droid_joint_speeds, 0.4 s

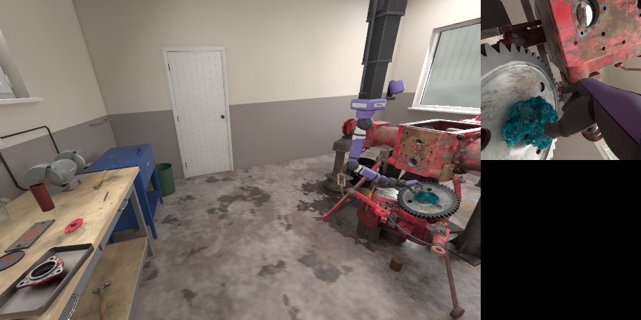R joints 44 -11 86 -19 6 -37, 410 -269 585, 51 -59 -62, 81 8 58, 51, tips 24 21 125, 25 105 119, 5 68 120, -8 28 73, -19 29 66. Torso joints 105. Base. Camera -1375 -1169 1474, 24 90 -36, 96 -28 -5

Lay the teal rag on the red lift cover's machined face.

[0.00, 0.00, 0.00, 0.00, 0.00, 0.00, 0.00, -0.007, -0.019, -0.006, 0.000, 0.000, 0.000, 0.000, 0.017, -0.002, -0.002, 0.005, 0.008, 0.000, 0.005, 0.009, 0.000, 0.000, 0.000, 0.000]
